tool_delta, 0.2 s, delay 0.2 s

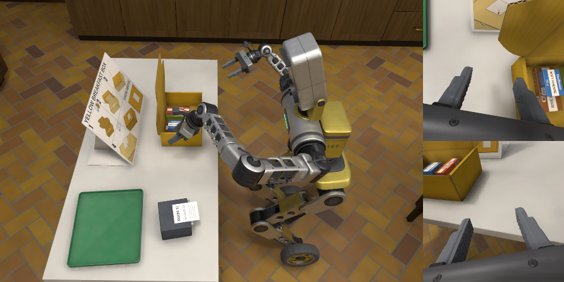R 98 1193 1440, -87 38 -31, -36 -7 93, 60. L -129 1122 963, -63 77 13, 24 3 97, 58. Base. Camera 1287, 1 77 64, 100 -2 0

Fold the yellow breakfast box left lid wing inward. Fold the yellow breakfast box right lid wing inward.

R500516602500513491500 L526494506470490536500 B500500500
